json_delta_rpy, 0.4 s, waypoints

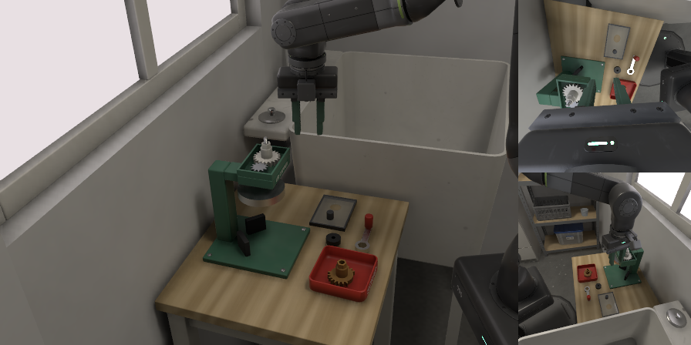R 428 -285 246, 0 0 -100, -98 19 0, 32. Camera 544 700 761, -1 -85 -53, -100 5 -7

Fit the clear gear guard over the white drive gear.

{"arm": {"position": {"x": -40.5, "y": -7.9, "z": -80.0}, "rotation": {"roll": -0.2, "pitch": 0.2, "yaw": 30.5}}}
